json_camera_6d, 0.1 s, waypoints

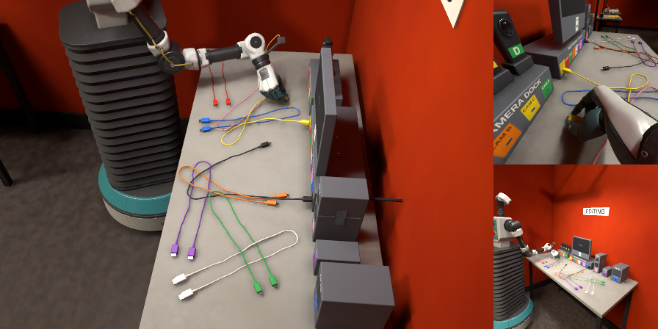R 141 -248 1688, 57 59 58, -8 74 -67, 4, tips 17 32 124, 16 58 126, 6 45 63, -10 43 56, -22 42 51. Base. Camera 1089, 0 -68 -73
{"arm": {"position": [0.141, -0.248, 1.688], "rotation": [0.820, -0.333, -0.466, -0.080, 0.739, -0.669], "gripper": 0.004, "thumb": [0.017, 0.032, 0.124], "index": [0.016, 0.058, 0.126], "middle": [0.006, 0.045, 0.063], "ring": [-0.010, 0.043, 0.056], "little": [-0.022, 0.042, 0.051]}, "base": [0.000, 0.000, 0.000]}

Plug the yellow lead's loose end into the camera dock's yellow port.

{"arm": {"position": [0.166, -0.243, 1.691], "rotation": [0.823, -0.341, -0.455, -0.067, 0.737, -0.673], "gripper": 0.000, "thumb": [0.017, 0.040, 0.122], "index": [0.017, 0.049, 0.123], "middle": [0.006, 0.045, 0.063], "ring": [-0.010, 0.043, 0.057], "little": [-0.022, 0.042, 0.051]}, "base": [0.000, 0.000, 0.000]}
